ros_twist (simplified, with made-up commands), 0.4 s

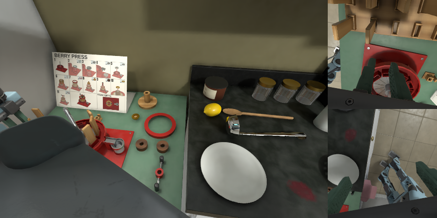R 349 -276 1261, 0 0 -100, -64 -76 -1, 110. L 156 677 977, 5 -13 -99, 92 40 0, 24. Base. Head 33 43. Camera 124 45 1414, 61 40 -68, 54 -84 0

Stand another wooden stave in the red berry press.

right_twist: {linear: {x: 0.000, y: 0.000, z: 0.000}, angular: {x: 0.00, y: 0.00, z: 0.00}}
right_gripper: {position: 0.110}
left_twist: {linear: {x: -0.094, y: 0.017, z: -0.062}, angular: {x: -0.04, y: -0.02, z: 0.26}}
left_gripper: {position: 0.024}
cmd_vel: {linear: {x: 0.000, y: 0.000}, angular: {z: 0.000}}
head: {pan: 0.00, tilt: 0.00}
